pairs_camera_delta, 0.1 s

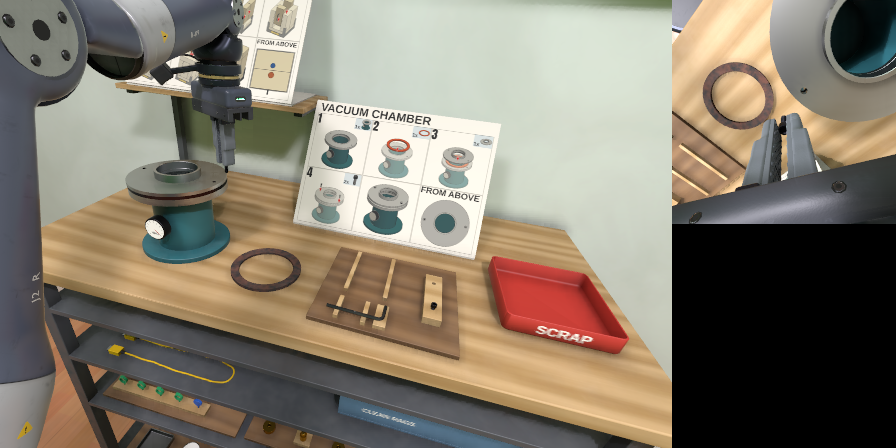R -196 -119 611, -8 88 47, -74 -37 57, 8. Base. Camera 405, 8 -87 -48

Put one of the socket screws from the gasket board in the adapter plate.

position x=-23 y=+0 z=+6 rotation rx=+0.9 ry=-9.8 rz=-4.9 grip=-8 | base forward=+0 left=+0 turn_left=+0.0
